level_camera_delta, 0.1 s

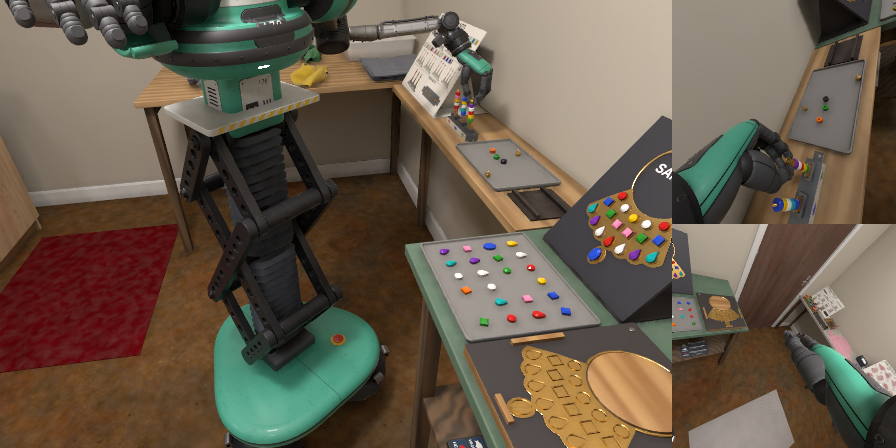R -226 71 418, 0 100 0, 70 0 -72, 30, tips 55 104 74, 27 143 97, 5 153 102, -18 145 97, -40 123 85. L 383 416 1271, 0 100 0, -81 0 58, 3, tips 14 -36 124, 21 -58 126, 4 -50 124, -13 -49 122, -28 -52 110. Base. Camera 1334, -2 55 84, 100 4 0

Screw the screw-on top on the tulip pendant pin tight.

R500500500500500500499t500500500i500500500m500500499r500500500l500500500 L502500499500519500497t502495499i500509497m500499500r500500500l500500500 B500500500
